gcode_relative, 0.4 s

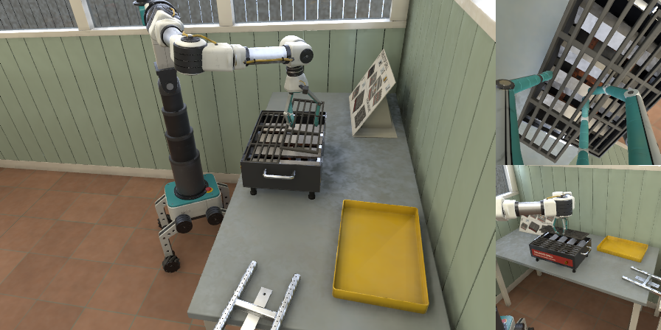R 431 -553 207, 6 -3 -100, -87 48 -7, 60, tips 0 -60 199, 10 23 195, -10 23 195. Base. Camera -56 -1719 908, 19 80 -57, 96 -28 -9

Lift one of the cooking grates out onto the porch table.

G91 G1 X3.9 Y95.3 Z4.1 A0.0 B0.0 C0.0 S45.1
